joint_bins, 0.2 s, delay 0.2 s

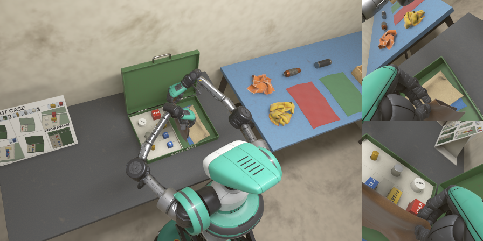R joints 91 21 -61 46 -82 84 124, 644 -105 161, -1 0 -100, 19 98 0, 0, tips 15 44 122, 21 55 125, 4 55 124, -13 52 122, -27 54 110. L joints 89 20 -69 86 102 -76 -33, 468 -75 180, -1 -1 -100, 13 99 -1, 0, tips 16 -45 122, 21 -58 126, 4 -55 124, -12 -52 122, -28 -53 109. Torso joints 240. Base. Camera -196 585 1637, 41 -37 -83, -53 -84 12

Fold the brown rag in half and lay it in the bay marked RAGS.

122 132 128 131 128 125 124 0 128 128 128 128 128 128 128 128 128 128 128 128 128 128 128 123 124 125 127 123 133 128 0 128 128 128 128 128 128 128 128 128 128 128 128 128 128 128 128 128 128 128
